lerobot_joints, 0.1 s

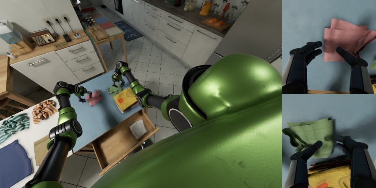R joints 4 34 64 40 -92 99, 681 -191 864, 1 0 -100, -16 -99 0, 34, tips 0 -26 145, 12 25 146, -12 25 146. L joints -3 44 46 40 -86 94, 718 120 864, 1 0 -100, 5 -100 0, 36, tips 0 27 145, 12 -26 147, -12 -26 147. Torso joints 628. Base. Camera 92 -40 1619, 43 -30 -85, -58 -82 0
{"right_j1.pos": 3.9, "right_j2.pos": 34.0, "right_j3.pos": 63.8, "right_j4.pos": 39.9, "right_j5.pos": -92.2, "right_j6.pos": 98.6, "right_grip.pos": 27, "right_thumb_x.pos": 0.0, "right_thumb_y.pos": -26.1, "right_thumb_z.pos": 145.0, "right_index_x.pos": 11.5, "right_index_y.pos": 24.9, "right_index_z.pos": 146.2, "right_middle_x.pos": -11.5, "right_middle_y.pos": 25.0, "right_middle_z.pos": 146.3, "left_j1.pos": -2.7, "left_j2.pos": 43.8, "left_j3.pos": 46.4, "left_j4.pos": 40.1, "left_j5.pos": -86.1, "left_j6.pos": 94.1, "left_grip.pos": 29, "left_thumb_x.pos": 0.0, "left_thumb_y.pos": 27.3, "left_thumb_z.pos": 145.3, "left_index_x.pos": 11.5, "left_index_y.pos": -25.9, "left_index_z.pos": 146.6, "left_middle_x.pos": -11.5, "left_middle_y.pos": -26.4, "left_middle_z.pos": 146.7, "t1.pos": 628.2, "forward.pos": 0.0, "left.pos": 0.0, "turn_left.pos": 0.0}

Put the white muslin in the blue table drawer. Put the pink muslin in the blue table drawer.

{"right_j1.pos": 3.7, "right_j2.pos": 34.3, "right_j3.pos": 60.2, "right_j4.pos": 39.6, "right_j5.pos": -90.1, "right_j6.pos": 96.7, "right_grip.pos": 27, "right_thumb_x.pos": 0.0, "right_thumb_y.pos": -25.8, "right_thumb_z.pos": 145.1, "right_index_x.pos": 11.5, "right_index_y.pos": 24.5, "right_index_z.pos": 146.2, "right_middle_x.pos": -11.5, "right_middle_y.pos": 24.6, "right_middle_z.pos": 146.2, "left_j1.pos": -2.7, "left_j2.pos": 45.9, "left_j3.pos": 39.5, "left_j4.pos": 40.4, "left_j5.pos": -83.1, "left_j6.pos": 91.0, "left_grip.pos": 29, "left_thumb_x.pos": 0.0, "left_thumb_y.pos": 27.2, "left_thumb_z.pos": 145.3, "left_index_x.pos": 11.5, "left_index_y.pos": -25.7, "left_index_z.pos": 146.6, "left_middle_x.pos": -11.5, "left_middle_y.pos": -27.5, "left_middle_z.pos": 146.6, "t1.pos": 628.3, "forward.pos": 0.0, "left.pos": 0.1, "turn_left.pos": 0.0}
